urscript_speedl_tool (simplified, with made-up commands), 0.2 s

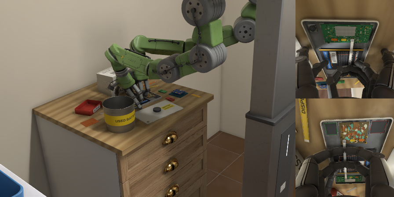R -88 725 1619, -9 99 -8, 64 0 -77, 0, tips 19 -8 131, 18 8 131, -18 6 130, -18 -6 130. L -119 720 1573, 19 96 19, -64 -2 77, 126, tips 19 90 138, 18 -90 139, -18 -49 142, -18 34 144. Base. Camera 1628, -2 41 91, 100 6 0

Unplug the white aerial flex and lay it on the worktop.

right: speedl(in_tool([-0.004, -0.001, -0.033, 0.00, 0.00, 0.00]), a=5)
right: rq_move(255)
right: set_thumb([0.000, 0.005, 0.003])
right: set_index([0.000, 0.000, 0.000])
right: set_middle([0.000, 0.000, 0.000])
right: set_ring([0.000, 0.000, 0.000])
left: speedl(in_tool([0.000, 0.000, 0.000, 0.00, 0.00, 0.00]), a=5)
left: rq_move(0)
left: set_thumb([0.000, 0.000, 0.000])
left: set_index([0.000, 0.000, 0.000])
left: set_middle([0.000, 0.000, 0.000])
left: set_ring([0.000, 0.000, 0.000])
set_base([0.000, 0.000, 0.00])
